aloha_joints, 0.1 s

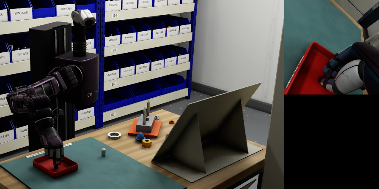R joints 123 97 -102 67 79 -70 -1, 357 -667 39, 0 0 -100, 86 -51 0, 7, tips 14 28 104, 20 48 106, 5 47 105, -8 36 47, -18 35 43. Torso joints 505. Base. Camera 1176 -1876 759, -37 87 -31, 91 40 4
[2.145, 1.686, -1.786, 1.164, 1.375, -1.223, -0.013, 0.08, 0.014, 0.028, 0.104, 0.020, 0.048, 0.106, 0.005, 0.047, 0.105, -0.008, 0.036, 0.047, -0.018, 0.035, 0.043, 0.505, 0.000, 0.000, 0.000]

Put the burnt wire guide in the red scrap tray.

[2.145, 1.685, -1.788, 1.164, 1.375, -1.222, -0.013, 0.08, 0.013, 0.027, 0.104, 0.020, 0.048, 0.106, 0.005, 0.048, 0.105, -0.008, 0.036, 0.047, -0.018, 0.035, 0.043, 0.505, 0.000, 0.000, 0.000]
